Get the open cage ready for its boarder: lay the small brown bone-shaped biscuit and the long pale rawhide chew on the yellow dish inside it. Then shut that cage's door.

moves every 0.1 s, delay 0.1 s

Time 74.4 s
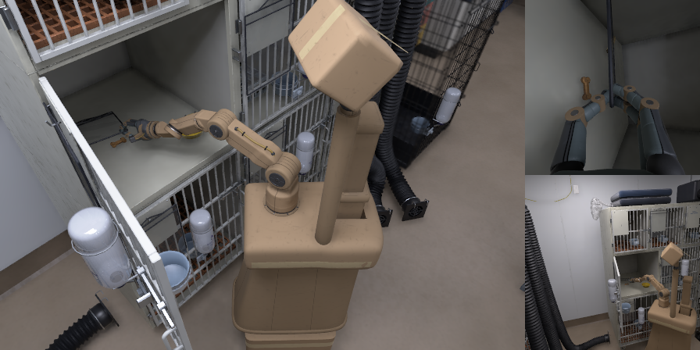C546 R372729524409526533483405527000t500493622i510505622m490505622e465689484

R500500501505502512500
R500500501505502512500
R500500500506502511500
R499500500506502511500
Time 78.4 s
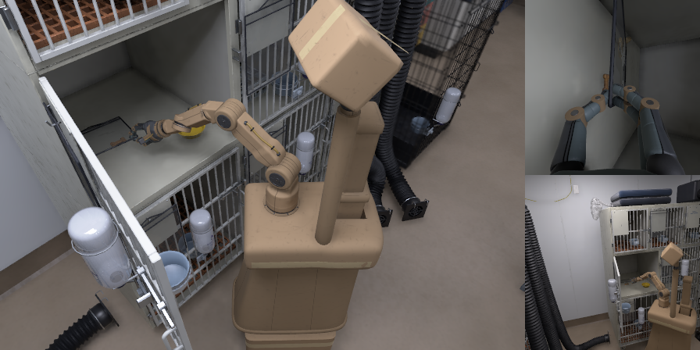C546 R384728514415547524461414532000t500493622i510505622m490506622e473675480

R510496492499500498500
R509497494499500498500t500524485i500484492
R506498496
R504498497500500499500
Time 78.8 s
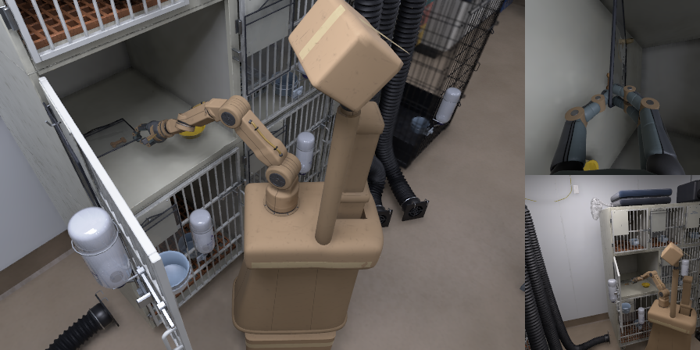C546 R388727511416549524459415533000t500493622i510505622m490506622e476671478

hold
hold
hold
R500501500500500501500
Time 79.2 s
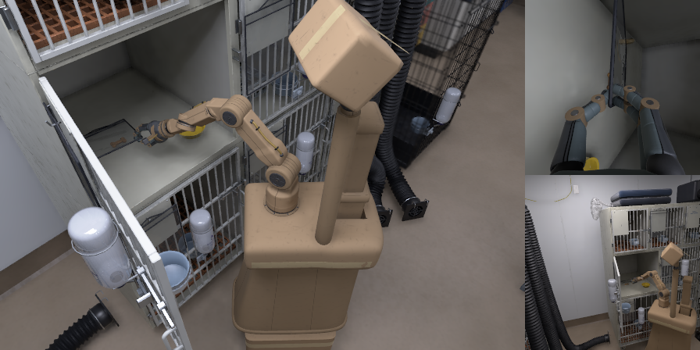C546 R388726511417550524458415533000t500493622i510505622m490506622e476671477

R499501500500500502500
R499501499501500504500
R500501500503501507500
R500501501504502509500
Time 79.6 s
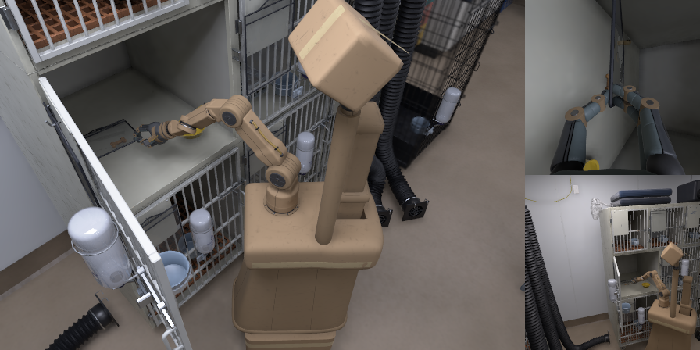C546 R388727511414544525464412531000t500493622i510505622m490506622e476671477

R500501501505502510500
R500501501505502510500
R501502501505502510500
R500502501505502511500
